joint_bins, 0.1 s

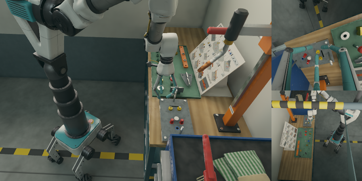R joints 6 125 -58 138 76 -39 57, 206 -548 890, -9 -10 -99, 93 -36 -5, 35, tips 0 -24 200, 21 12 200, -21 12 200. Torso joints 399. Base. Camera -412 -741 1583, 60 35 -72, 52 -86 2

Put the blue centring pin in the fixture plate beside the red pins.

126 122 143 123 137 119 126 52 128 128 128 128 128 128 128 128 128 128 128 128 128
